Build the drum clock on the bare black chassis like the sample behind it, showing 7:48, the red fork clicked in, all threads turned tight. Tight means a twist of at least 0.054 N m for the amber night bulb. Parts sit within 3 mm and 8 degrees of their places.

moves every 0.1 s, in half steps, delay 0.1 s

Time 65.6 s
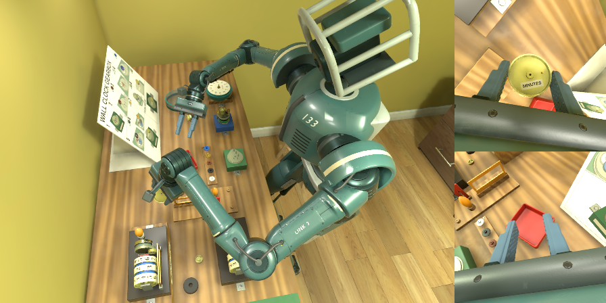C552 R465699425473557423405500533036e529676522 L459701359471595514429469563057e526675303

L580562462530468470500
L563560472522476477500
L542548484515484483500
L523532492509490492500
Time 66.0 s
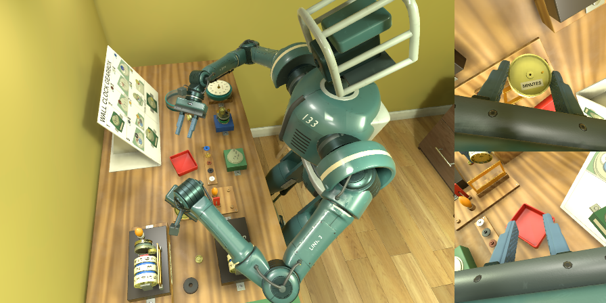C552 R465699424473557423405500533036e529676522 L471711353482595525415472545057e536682296

L509516494
hold
hold
hold
R500496500 L500496500
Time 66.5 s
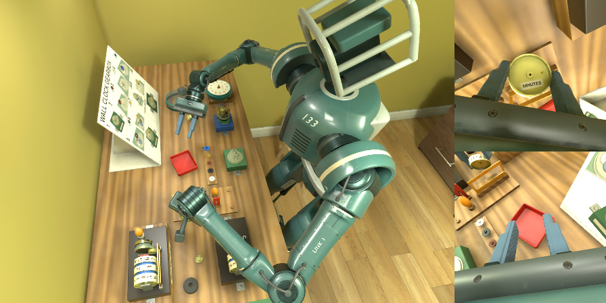C552 R465699425473557423405500533036e529676522 L473714352484595527413473541057e540684294

R500484500e500484500 L500484500e500480497
R500466500e500466500 L500466500e500464497
R500452500e500454500 L500450500e498454499
R500448500e500454500 L502448501e497454500
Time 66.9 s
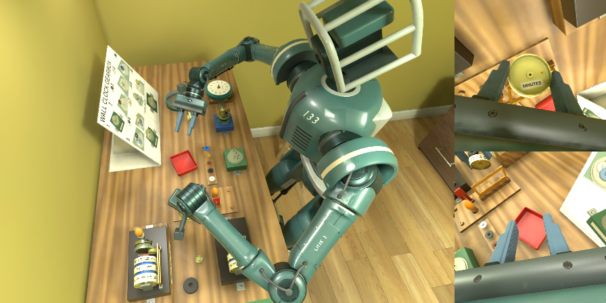C552 R465694424473557423405500533036e529673522 L473709352484595527413473541057e540680294

R500450500e500454500 L500450500e497454500
R500456500e500456500 L500456500e500456500
R500462500e500458500 L500462500e502458501
R500470500e503460500 L500470500e504462501
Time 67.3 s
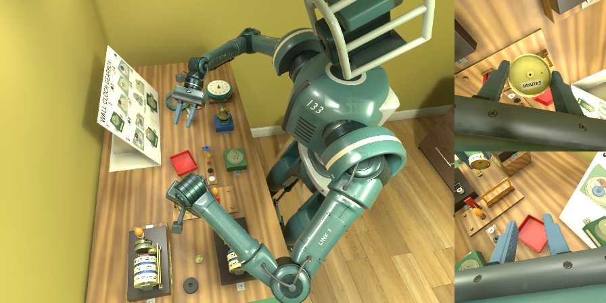C552 R465684425473557423405500533036e529663523 L473699352484595527413473541057e540671294

Le503478500
hold
hold
hold
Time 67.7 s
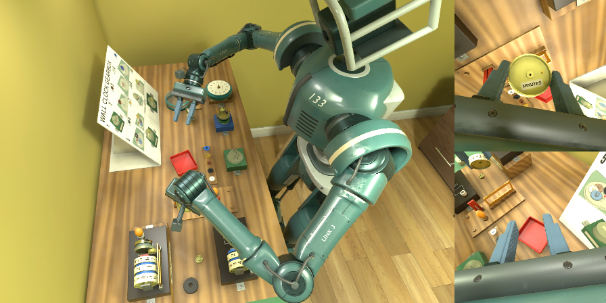C552 R465682424473557423405500533036e529659522 L473697352484595527413473541057e540666294

hold
R506502489500498500500 L512502494505494496500
R513510475500494500500 L527506487512488491500
R528520451497486500500 L552514474523478485500
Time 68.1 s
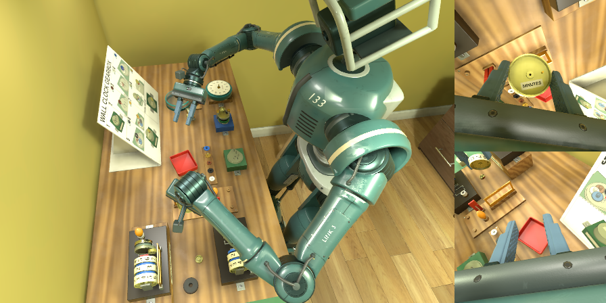C552 R466682422475557422405500531036e528660521 L476697351485594530411474537057e543667292

R541530431497480500500 L576518461533470479500
R552540409496476499500 L597524450539460474500
R556544400494474501500 L606526447543456469500
R560546395494472501500 L605530446544458470500
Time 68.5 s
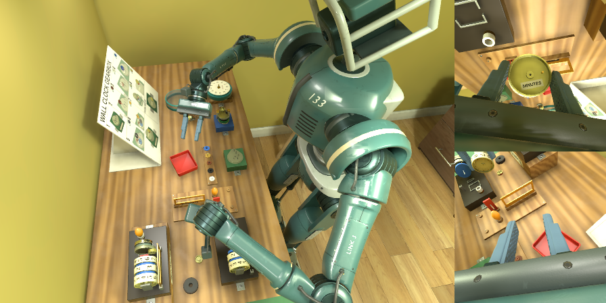C552 R474689408486555418402501518036e525667515 L491701343489587548402482511057e559668284

R562546396494470501500 L593528452540462472500
R561548394494470501500 L570530459530470480500
R560548398496472502500 L545530469521480485500
R553542408497474500500 L523524482
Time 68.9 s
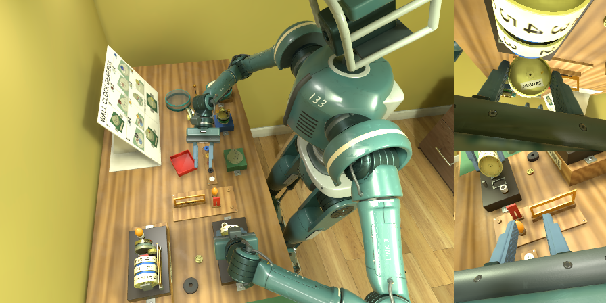C552 R486699386503552414400500497036e520679501 L508707333488575565401499483057e585659274

R545536422497478500500 L509516492502498497500
R533524445497484500500 L501508498
R521516465497492500500
R508506486 L502500501500500500500
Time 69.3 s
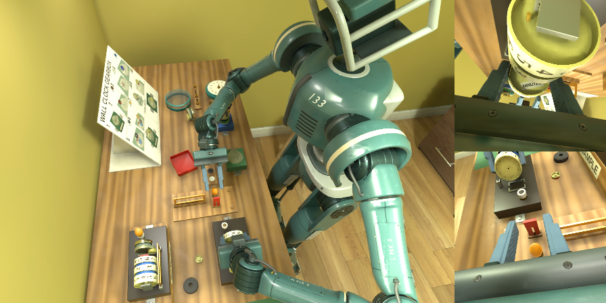C552 R495706371515550415402500482036e517686487 L510710332488573567402501481057e588657273

R504502495500498500500
L500500500
hold
hold
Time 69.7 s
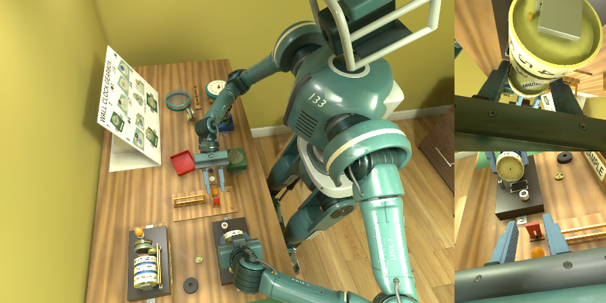C552 R496706370516550415402500481036e517687485 L510710332488573567402501481057e588657273

L501504496
L502508491498500499500
L502510487
L502510487
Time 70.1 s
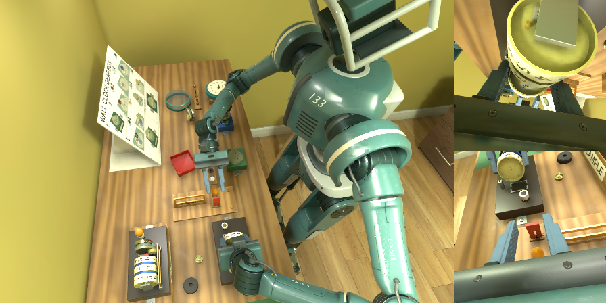C552 R496706370516550415402500481036e517687485 L511711331488574567402502481057e588657273

L502508487498498499500
L501504488
L502500491
L502500491
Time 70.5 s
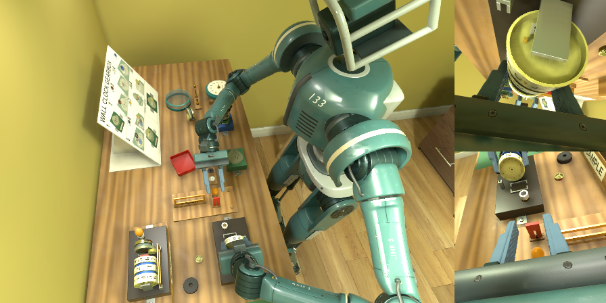C552 R496706370516550415402500481036e517687485 L511712328488574566402502480057e589656273

hold
hold
hold
L501500496498500506500
L500500493498500513500
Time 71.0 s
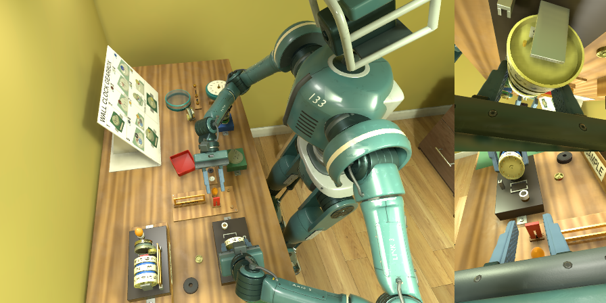C552 R496706370516550415402500481036e517687485 L511712327488574566402502480057e589656273

L500500493494500528500
L498500496492500541500
L500500497492500541500
L498500499495500531500
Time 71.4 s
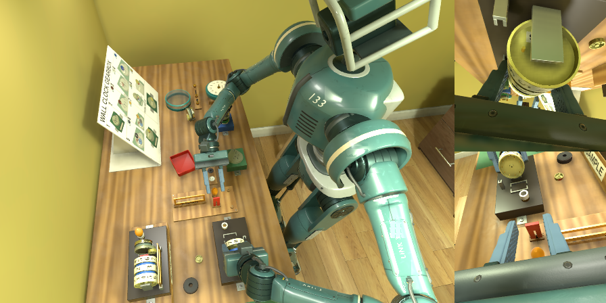C552 R496706370516550415402500481036e517687485 L511712326471573562404479481057e595646271

hold
L500500500499500504510
hold
hold
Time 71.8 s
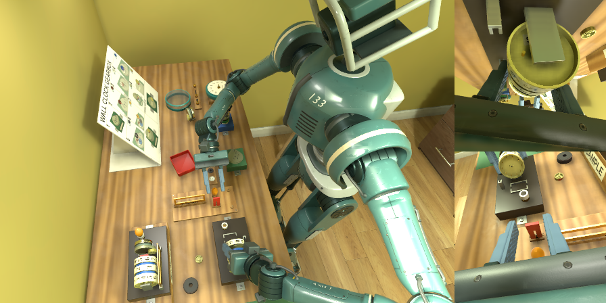C552 R496706370516550415402500481036e517687485 L511712326464570561407469481060e596643270

hold
L500500500501500498500
L500502503503500490500
L499502504505500476500
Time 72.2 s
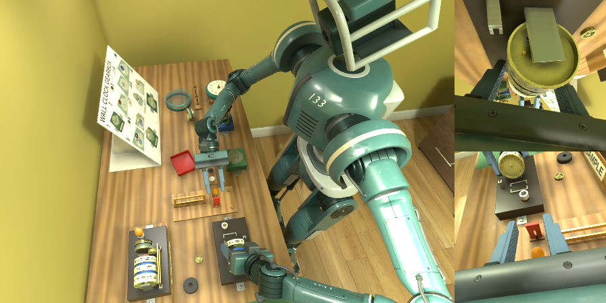C552 R496706370516550415402500481036e517687485 L511712326464570561407469481067e596643270

L500500507508502459500
L501500508509502444500
L500500510511500438500
L500500510510500440500
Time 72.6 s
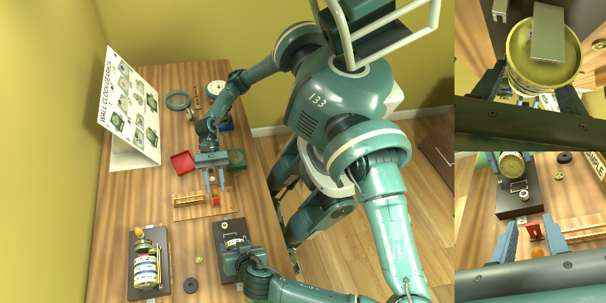C552 R496706370516550415402500481036e517687485 L511712327484574565402496480067e591654273

L501500508508500452500
L501500506505502466500
L502500504503502482500
L502498501500500493485
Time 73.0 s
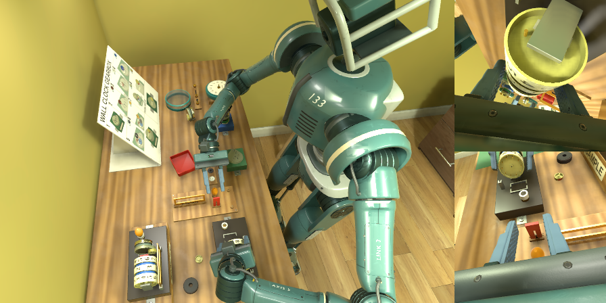C552 R496706370516550415402500481036e517687485 L511712329511570570407533481067e578665277

hold
L500500500
hold
L500500500500500503500
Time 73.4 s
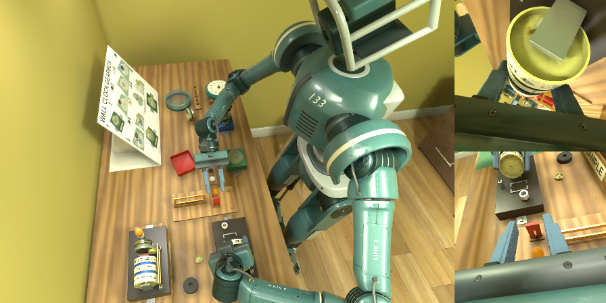C552 R496706370516550415402500481036e517687485 L511712329512570570408534481057e578665277

L500500500499500512500
L498502499497500525500
L498502499492500541500
L497502500490500554500
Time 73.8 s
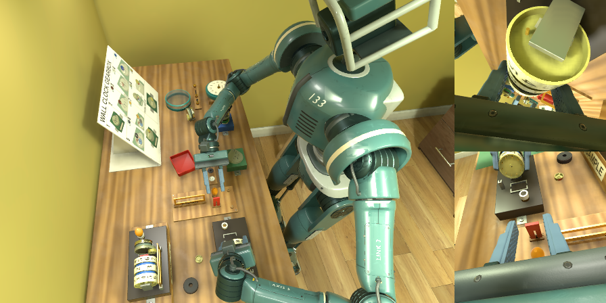C552 R496706370516550415402500481036e517687485 L511712329503572569405523481057e584661275

L497502500489500562500
L497500500490500560500
L499500502492500548500
L499500502495500534500
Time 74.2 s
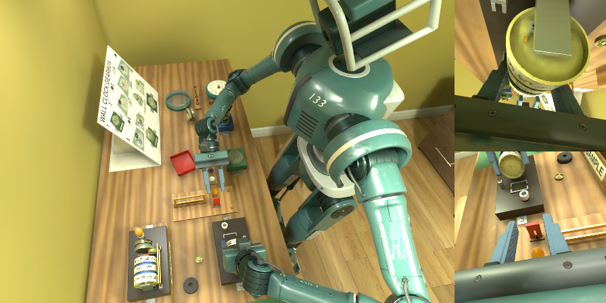C552 R496706370516550415402500481036e517687485 L511712329472573563404480481057e594649271

L500500500497500518500
hold
hold
L500500500501500498510
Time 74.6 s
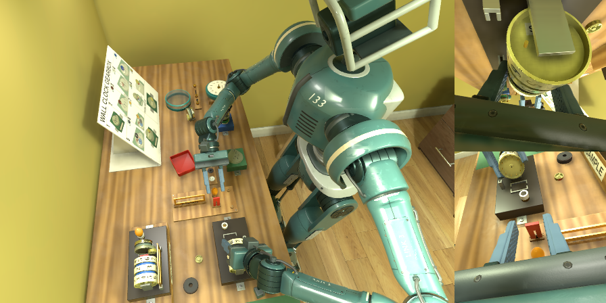C552 R496706370516550415402500481036e517687485 L510712329464570561407468481057e595646271

hold
hold
hold
hold
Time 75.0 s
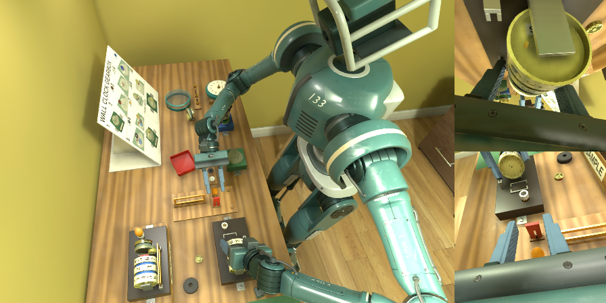C552 R496706370516550415402500481036e517687485 L510712329464570562407469481067e595646271

L500500500503500490500
L500500500503500475500
L500502500506500458500
L501502498510500446500
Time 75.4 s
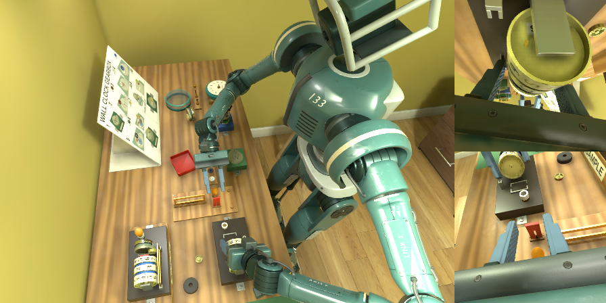C552 R496706370516550415402500481036e517687485 L511712329473573563404480481067e593652272

L503500500512500439500
L503500500510500440500
L504500501507502450500
L503500500506502465500
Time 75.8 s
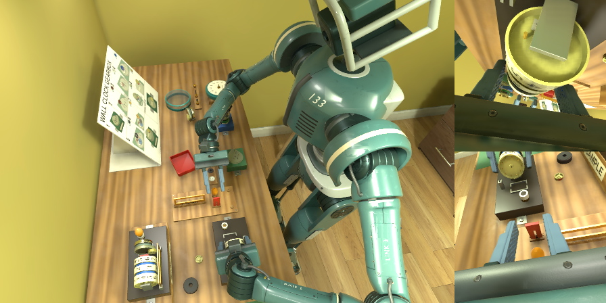C552 R496706370516550415402500481036e517687485 L511712329499573568404518480067e584661275

L503500500503500482500
L502500501502500494485
hold
hold
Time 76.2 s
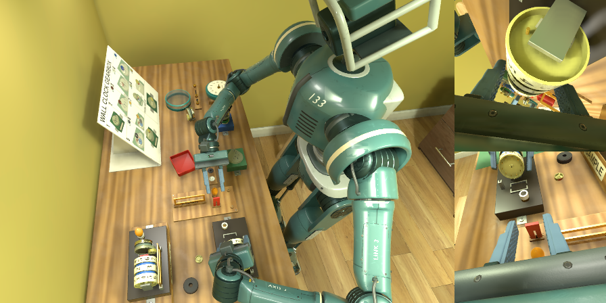C552 R496706370516550415402500481036e517687485 L511712329511570571408534481067e578665277

hold
hold
hold
hold
hold
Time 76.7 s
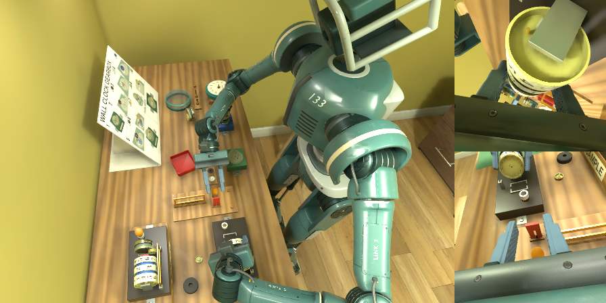C552 R496706370516550415402500481036e517687485 L511712329512570571408534481058e578665277

L498500499498500503500
L500500497495500516500
L498500496493500532500
L499502494492500551500
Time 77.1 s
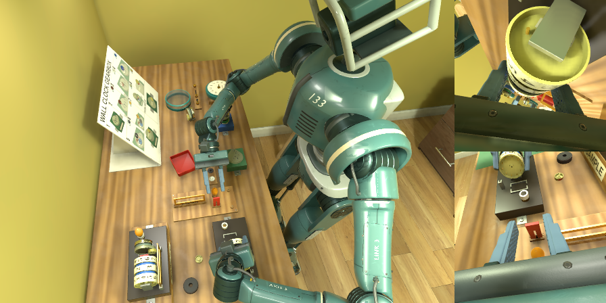C552 R496706370516550415402500481036e517687485 L511712329509571570407530481057e580664276

L498500493490500564500
L500500490487500568500
L500500490490500560500
L500500490493500540500
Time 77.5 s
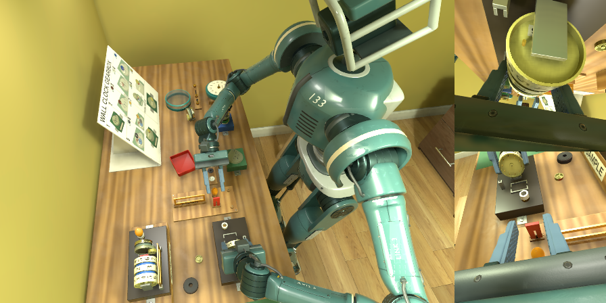C552 R496706370516550415402500481036e517687485 L511712328478574564403488481057e592652272

L502500491497500518500
L502500494499500504500
hold
hold
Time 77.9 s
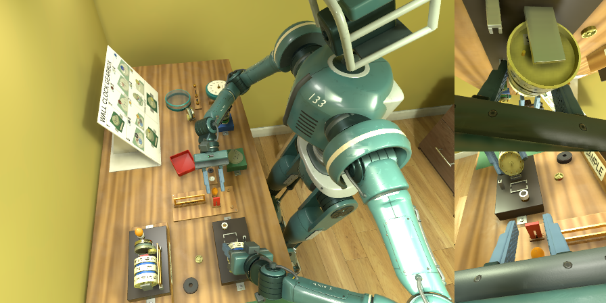C552 R496706370516550415402500481036e517687485 L511712326464570562407469481057e596643270

hold
L500500500
hold
L500500500500500500510
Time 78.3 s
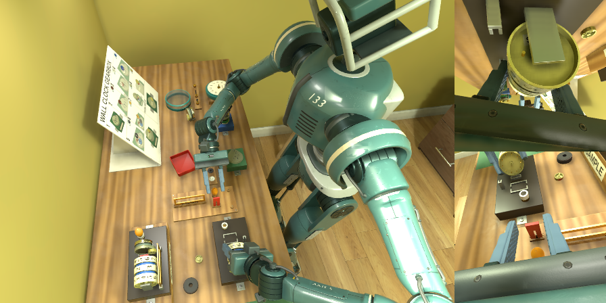C552 R496706370516550415402500481036e517687485 L511712326464570562407469481057e596643270

hold
hold
hold
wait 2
R500506497 L502494497
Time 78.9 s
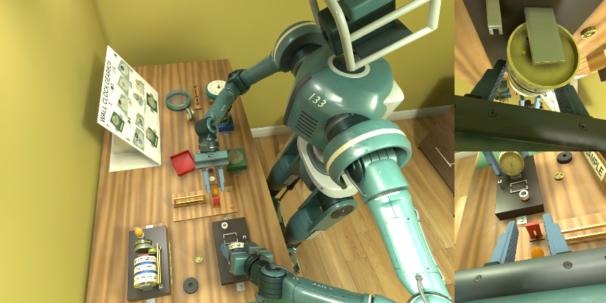C552 R496706370516550415402500481036e517687485 L511712326464570562407469481067e596643270

R501514496 L503486492
R502526494 L508470486499502502500
R500534493501502498500 L510454480496504505471
R502530494 L502434477489514514500
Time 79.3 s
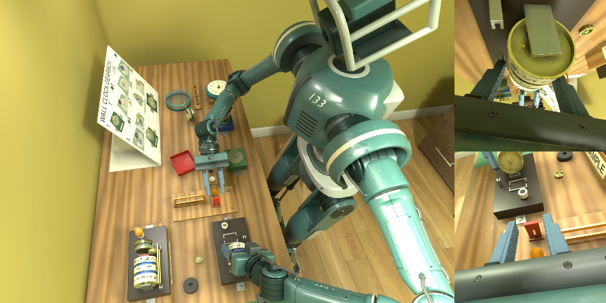C552 R496709369516550415402500481036e518688484 L512709324464570562407469482067e595637270

R500520497500500500464 L493420475483524527500
L482410474475538541500
R500502500 L475410474468548551500
L469420475463556557500
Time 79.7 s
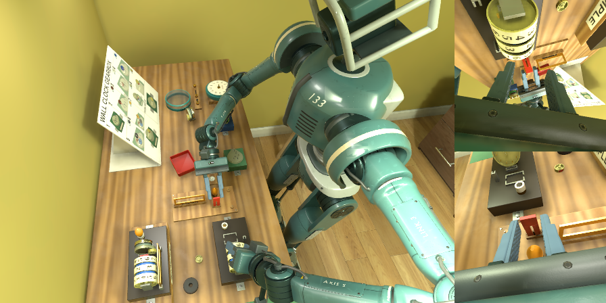C552 R496714368516550415402500482022e519689483 L510691318461571558415447507038e595613271

L466434475460560560500
L465448474459560562500
L466460475458560564500
L465472477458560564500
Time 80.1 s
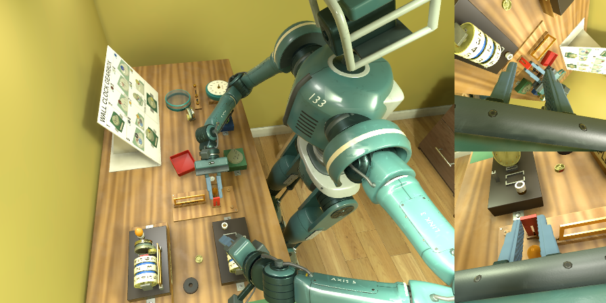C552 R496714368516550415402500482021e519689483 L503677313455570556456428554038e598616271

L465480477461560563500
L465492477461560563500
L465504477458560564500
L467520478458560564500
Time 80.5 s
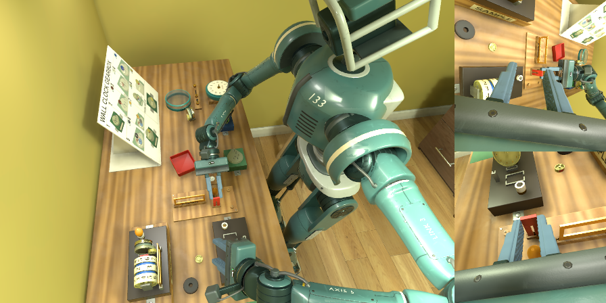C552 R496714368516550415402500482021e519689483 L496674308449564557516442580038e597625270

L468532476458558564500
L471544479463554557500
L476550482468546551500
L483546490477534535500
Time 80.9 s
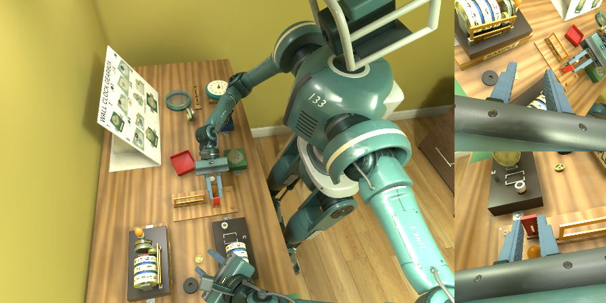C552 R496714368516550415402500482021e519689483 L491680304447560560561478576038e594633269

L490534493485520524500
L494516495492510511500
hold
hold
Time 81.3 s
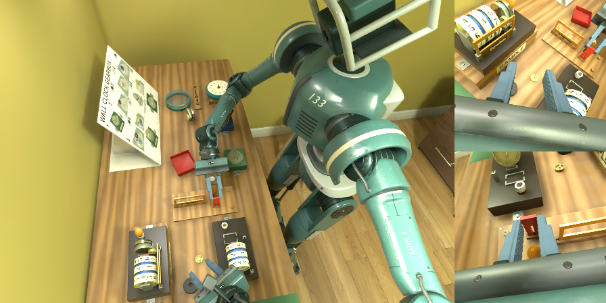C552 R496714368516550415402500482021e519689483 L488687302447557562576500565038e591640269

hold
hold
R500498500
R500494500
R500488500
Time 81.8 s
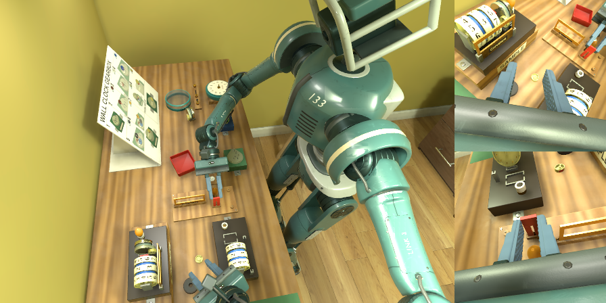C552 R496713368516550415402500482021e519689483 L488687302447558562576500565038e591640269

R500478497
R503468492
R509454477
R516444457
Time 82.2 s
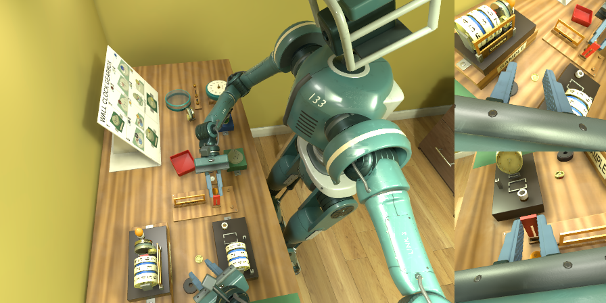C552 R496708367516550415402500482021e517688483 L488687302447558562576500565038e591640269

R526436435
R533438418
R538446404502500501500
R538456398
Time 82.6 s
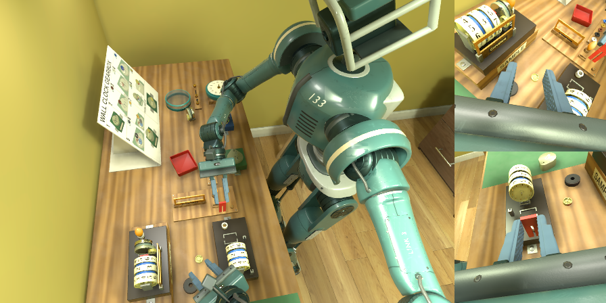C552 R502696353516550415402500482021e512687472 L488687302447558562576500565038e591640269

R538478404
R533496415500500500500
R526514437
R515520459
